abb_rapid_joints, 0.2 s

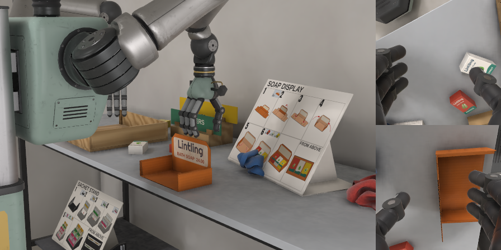R joints 126 14 -119 107 -62 28 0, 484 -51 158, 0 0 -100, -100 0 0, 73, tips 0 -46 145, 23 45 147, 0 45 147, -23 45 147. L joints 140 59 -130 128 -80 22 32, 414 310 175, -1 0 -100, 51 86 0, 79, tips 0 49 145, 23 -48 147, 0 -47 147, -23 -48 147. Torso joints 681. Base. Camera -463 -1193 453, 60 77 -19, 79 -61 0
T_ROB_R: MoveAbsJ [126.0,14.4,-119.4,106.9,-61.6,27.8,0.4], vmax, fine, tool0;
T_ROB_R: g_MoveTo 73.2;
T_ROB_R: Set_thumb [0.0,-46.1,144.9];
T_ROB_R: Set_index [23.0,44.8,146.5];
T_ROB_R: Set_middle [0.0,44.8,146.6];
T_ROB_R: Set_ring [-23.0,44.8,146.7];
T_ROB_L: MoveAbsJ [139.8,58.6,-129.6,127.6,-79.5,21.9,31.9], vmax, fine, tool0;
T_ROB_L: g_MoveTo 78.8;
T_ROB_L: Set_thumb [0.0,49.3,145.1];
T_ROB_L: Set_index [23.0,-47.6,147.0];
T_ROB_L: Set_middle [0.0,-47.2,146.9];
T_ROB_L: Set_ring [-23.0,-47.5,146.8];
Set_torso [681.1];
Set_base [0.0,0.0,0.0];

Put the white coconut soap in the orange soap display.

T_ROB_R: MoveAbsJ [126.0,14.1,-119.3,106.7,-61.6,27.9,0.4], vmax, fine, tool0;
T_ROB_R: g_MoveTo 73.9;
T_ROB_R: Set_index [23.0,45.6,146.5];
T_ROB_R: Set_middle [0.0,45.2,146.6];
T_ROB_R: Set_ring [-23.0,45.1,146.7];
T_ROB_L: MoveAbsJ [139.8,58.8,-129.7,127.5,-79.5,21.8,31.6], vmax, fine, tool0;
T_ROB_L: g_MoveTo 79.3;
T_ROB_L: Set_thumb [0.0,49.2,145.1];
T_ROB_L: Set_index [23.0,-48.0,147.0];
T_ROB_L: Set_middle [0.0,-47.6,146.9];
T_ROB_L: Set_ring [-23.0,-47.9,146.8];
Set_base [1.1,22.4,-0.8];
